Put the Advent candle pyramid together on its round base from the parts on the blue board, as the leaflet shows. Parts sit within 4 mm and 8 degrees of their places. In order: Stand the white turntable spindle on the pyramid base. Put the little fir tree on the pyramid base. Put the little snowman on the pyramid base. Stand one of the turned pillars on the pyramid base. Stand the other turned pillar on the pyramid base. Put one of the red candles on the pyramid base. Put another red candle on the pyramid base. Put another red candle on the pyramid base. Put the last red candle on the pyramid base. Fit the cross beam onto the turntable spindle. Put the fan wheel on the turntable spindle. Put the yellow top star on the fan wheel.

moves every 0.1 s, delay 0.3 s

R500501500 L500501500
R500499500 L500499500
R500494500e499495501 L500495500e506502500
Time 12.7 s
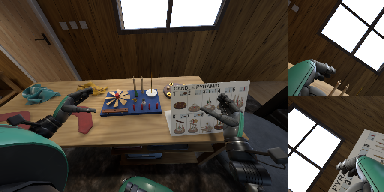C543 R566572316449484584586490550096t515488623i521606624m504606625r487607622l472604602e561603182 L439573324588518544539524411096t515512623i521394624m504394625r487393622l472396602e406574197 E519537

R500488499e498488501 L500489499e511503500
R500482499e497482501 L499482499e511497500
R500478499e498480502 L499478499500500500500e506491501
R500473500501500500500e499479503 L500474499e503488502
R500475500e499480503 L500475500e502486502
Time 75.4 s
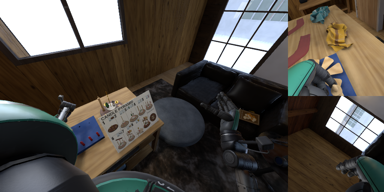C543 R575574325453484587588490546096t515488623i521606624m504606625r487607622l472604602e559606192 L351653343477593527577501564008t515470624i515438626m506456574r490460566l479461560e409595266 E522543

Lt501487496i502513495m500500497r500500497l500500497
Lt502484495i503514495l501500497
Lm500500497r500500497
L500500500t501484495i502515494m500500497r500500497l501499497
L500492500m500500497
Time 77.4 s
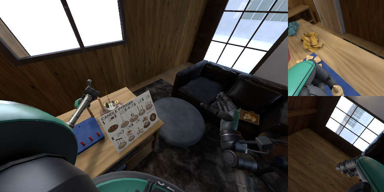C543 R575574325453484587588490546096t515488623i521606624m504606625r487607622l472604602e559606192 L398632368490593534597501525004t515468624i516442626m506455563r490458556l478458551e416597275 E522543

L547500535500513500500
L545503537500513499500
L541507540501513499500
L536511542501513499500
L525517542501512500500
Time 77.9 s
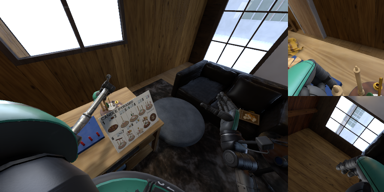C543 R575574325453484587588490546096t515488623i521606624m504606625r487607622l472604602e559606192 L420631383497594535600502505004t515468624i516442626m506455563r490457556l478458550e425596286 E522543

L513521539500510500500
L503521528500507499500
L497517516501504499500
L496511506
hold
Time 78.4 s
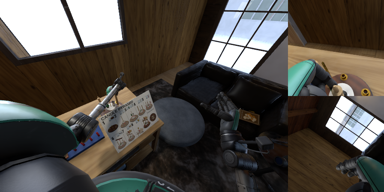C543 R575574325453484587588490546096t515488623i521606624m504606625r487607622l472604602e558606192 L436637404504594534599501484004t515468624i516442626m506455563r490457556l478458550e438589301 E522543

hold
hold
L500502500
hold
L500502500t503485496i502515495
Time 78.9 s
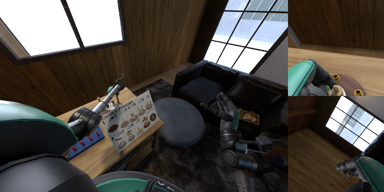C543 R575574325453484587588490546096t515488623i521606624m504606625r487607622l472604602e559606192 L435641409506594535598501480004t515468624i516442626m506455563r490457556l478458550e440587304 E522543

L500502500
L500502500
hold
hold
L499505500501500502500
L498508500501500503500
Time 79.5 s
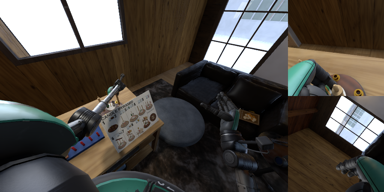C543 R575574325453484587588490546096t515488623i521606624m504606625r487607622l472604602e559606192 L435642409506593535598501481004t516468624i516442626m506455563r490457556l478458550e440587303 E522543

L499507500501500503500
hold
L500501500
hold
hold
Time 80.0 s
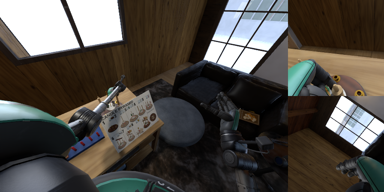C543 R575574325453484587588490546096t515488623i521606624m504606625r487607622l472604602e559606192 L435644409503593536598504481004t516468624i516442626m506455563r490457556l478458550e441587303 E522543

L500503500
L500505500
L500505500
hold
L500502500
L500503500
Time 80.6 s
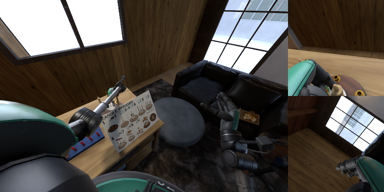C543 R575574325453484587588490546096t515488623i521606624m504606625r487607622l472604602e559606192 L435645408503593536598504481004t516468624i516442626m506455563r490457556l478458550e441587303 E522543

L500505500
L500506501
L500506501t501485495i503516494
L500506501
L500507500
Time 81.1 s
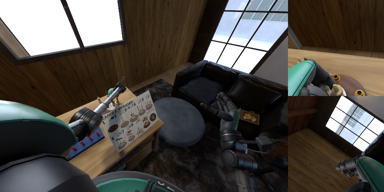C543 R575574325453484587588490546096t515488623i521606624m504606625r487607622l472604602e559606192 L435646408503593536598504481004t516468624i516442626m506455563r490457556l478458550e441587304 E522543

L500507500
hold
hold
hold
Lt500493498i501508497
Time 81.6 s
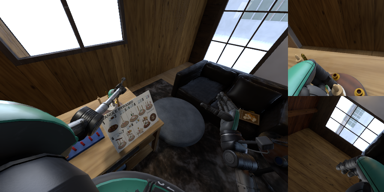C543 R575574325453484587588490546096t515488623i521606624m504606625r487607622l472604602e559606192 L434649408503593536598504481004t516468624i516442626m506455563r490457556l478458550e442587304 E522543

Lt501500500i500501500
Lt500501500i500499500
Lt500501500i500498500
Lt500502500i500498500
Lt500503500i500497500
Lt500508500i499491499m500501504r500502504l500501503
Lt499506500r500501504
Lt499502500m500501508r500502507l501502506
Lm500500505l500501503
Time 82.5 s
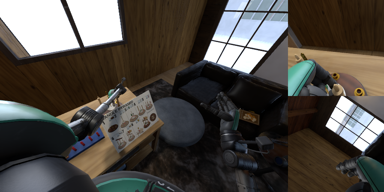C543 R575574325453484587588490546096t515488623i521606624m504606625r487607622l472604602e559606192 L434649408503593536598504481009t516471625i516439626m506455563r490457556l478458550e442587304 E522543

L500496499m500499504r500500504l501502503
L499486495i500501500m500500502r500500502l501501503e485506492
L500476488m500500502r500500502e479509486
L502472480499499499500m500500502e478512482
L500474469498497498500m500500502r500500502l500500501e478513477
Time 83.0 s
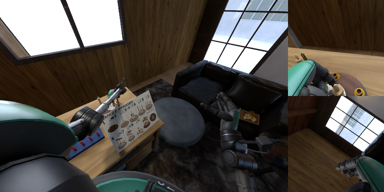C543 R575574325453484587588490546096t515488623i521606624m504606625r487607622l472604602e559606192 L434648408503593536598504481017t515475625i515430625m506456570r490459563l478460556e442587304 E522543

L493480458497496498500e474515472
L485486451496495498500e471513467
L477493450495495498500m500500501e470510466
L470497452495494498500t500497500i500501500e470507466
L466500453495494498500t501491498i501508498m500500499r500500498l500499499e471504465
